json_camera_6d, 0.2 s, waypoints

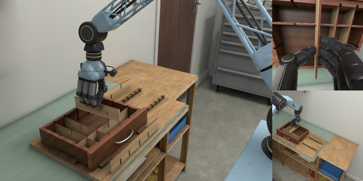R -166 47 1113, -3 94 33, -54 26 -80, 0, tips 0 -14 175, 30 10 178, 0 10 178, -30 10 177. Base. Camera 700, 1 -89 -45
{"arm": {"position": [-0.166, 0.047, 1.113], "rotation": [0.838, 0.206, -0.505, -0.544, 0.260, -0.798], "gripper": 0.000, "thumb": [0.000, -0.014, 0.175], "index": [0.030, 0.010, 0.178], "middle": [0.000, 0.010, 0.178], "ring": [-0.030, 0.010, 0.177]}, "base": [0.000, 0.000, 0.000]}

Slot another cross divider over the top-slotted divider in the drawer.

{"arm": {"position": [-0.166, 0.061, 1.120], "rotation": [0.835, 0.211, -0.509, -0.550, 0.264, -0.792], "gripper": 0.000, "thumb": [0.000, 0.004, 0.167], "index": [0.030, 0.001, 0.174], "middle": [0.000, -0.001, 0.174], "ring": [-0.030, 0.001, 0.174]}, "base": [0.000, 0.000, 0.000]}
